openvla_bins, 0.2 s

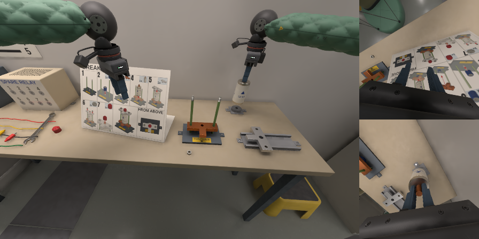R 311 -196 631, 0 76 65, 42 -59 69, 15. L -213 -96 486, 0 76 65, -72 -45 53, 42. Camera 453, 0 -76 -65

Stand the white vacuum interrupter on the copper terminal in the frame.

101 135 109 128 128 128 0 128 128 128 128 128 128 98
